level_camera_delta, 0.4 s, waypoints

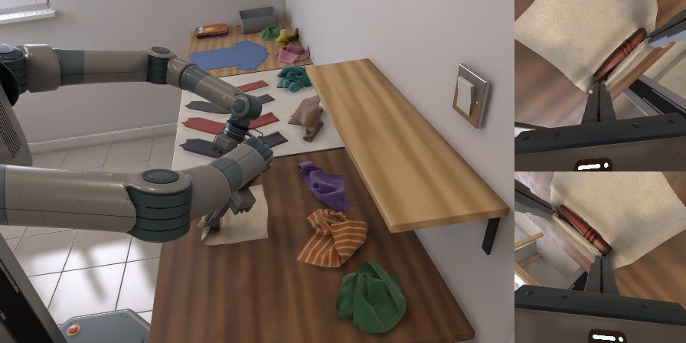R -205 721 848, -55 82 15, 45 44 -78, 2. L -219 721 1006, -51 82 -25, -29 -44 -85, 2. Base. Camera 1528, -6 56 82, 99 11 0

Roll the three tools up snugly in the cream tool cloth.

R518504500497500527498 L516502502498501527498 B500500500
